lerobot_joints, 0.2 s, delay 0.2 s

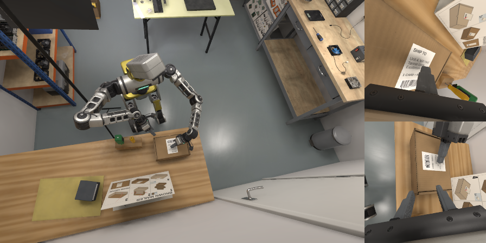R joints 120 39 -113 134 67 -55 14, 398 -49 184, 52 34 -78, 84 -7 53, 50. L joints 66 28 -58 74 96 -76 38, 540 46 110, 1 -67 -74, 1 -74 67, 0. Torso joints 358. Base. Camera 742 -143 1377, -26 25 -93, 42 90 13
{"right_j1.pos": 120.5, "right_j2.pos": 39.2, "right_j3.pos": -112.5, "right_j4.pos": 134.5, "right_j5.pos": 67.0, "right_j6.pos": -54.7, "right_j7.pos": 14.2, "right_grip.pos": 45, "left_j1.pos": 66.3, "left_j2.pos": 27.5, "left_j3.pos": -58.1, "left_j4.pos": 74.1, "left_j5.pos": 96.2, "left_j6.pos": -75.6, "left_j7.pos": 38.2, "left_grip.pos": 0, "t1.pos": 357.9, "forward.pos": 0.0, "left.pos": 0.0, "turn_left.pos": 0.0}

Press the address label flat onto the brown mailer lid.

{"right_j1.pos": 122.8, "right_j2.pos": 41.6, "right_j3.pos": -112.4, "right_j4.pos": 134.8, "right_j5.pos": 73.4, "right_j6.pos": -55.2, "right_j7.pos": 9.4, "right_grip.pos": 45, "left_j1.pos": 64.7, "left_j2.pos": 29.9, "left_j3.pos": -60.1, "left_j4.pos": 77.6, "left_j5.pos": 96.9, "left_j6.pos": -73.0, "left_j7.pos": 38.6, "left_grip.pos": 0, "t1.pos": 358.1, "forward.pos": 0.0, "left.pos": 0.0, "turn_left.pos": 0.0}
